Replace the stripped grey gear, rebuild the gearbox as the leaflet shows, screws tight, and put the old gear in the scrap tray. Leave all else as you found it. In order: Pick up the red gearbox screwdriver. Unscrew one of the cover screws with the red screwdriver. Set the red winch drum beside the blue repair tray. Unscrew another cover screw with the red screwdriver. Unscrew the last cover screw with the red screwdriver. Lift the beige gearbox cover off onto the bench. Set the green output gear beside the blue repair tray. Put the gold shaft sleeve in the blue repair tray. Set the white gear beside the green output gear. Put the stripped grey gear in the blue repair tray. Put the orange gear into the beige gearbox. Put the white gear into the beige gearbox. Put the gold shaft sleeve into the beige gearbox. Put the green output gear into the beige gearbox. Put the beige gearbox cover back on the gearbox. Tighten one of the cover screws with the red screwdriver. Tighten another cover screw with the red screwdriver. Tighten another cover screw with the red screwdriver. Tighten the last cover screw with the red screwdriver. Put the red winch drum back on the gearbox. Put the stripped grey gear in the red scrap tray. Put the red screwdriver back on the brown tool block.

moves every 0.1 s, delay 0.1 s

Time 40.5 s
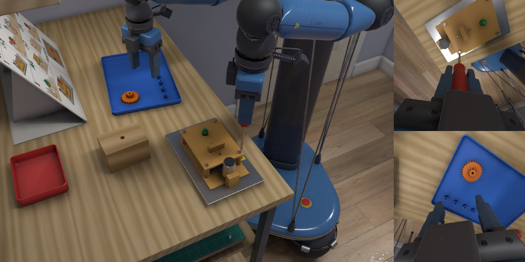C546 R465657461500600500417500555060e533608501 L526638395500600500530500595027e592597438

L499500499500557500500
L499501499500556500500
L499503499500552500500
L499504500499529500500
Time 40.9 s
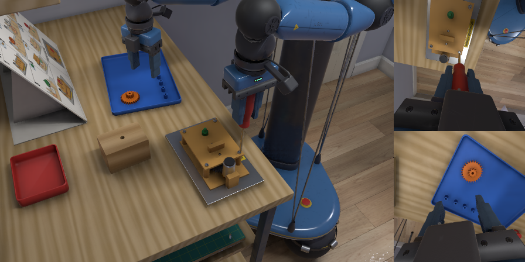C546 R465657461500600500417500555060e533608501 L526638395500600500592500539027e591597437

L500503501499503500500
L501503500500489501500
L501503500500480501500
L501503500500465500500
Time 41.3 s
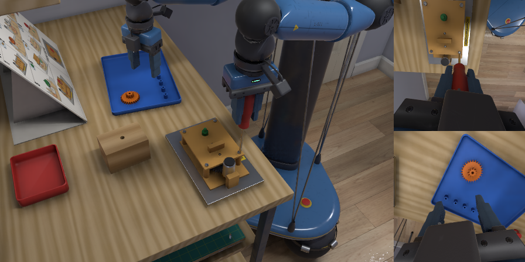C546 R465657461500600500416500555060e533608501 L526639395500600500594501535027e591597437

L501503501500452500500
L501503501501446500500
L502503502501444500500
L502503502501444500500
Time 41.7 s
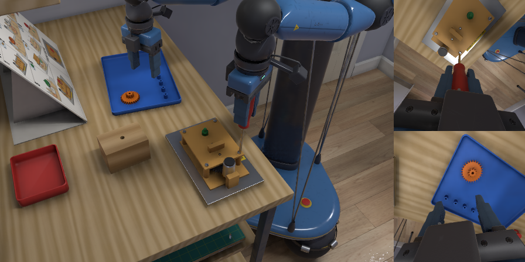C546 R465657461500600500417500555060e533608501 L526639395499600500547501588027e592597438

L502503502501444499500
L501501501501444498500
L501501502500444499500
L501501502500444499500
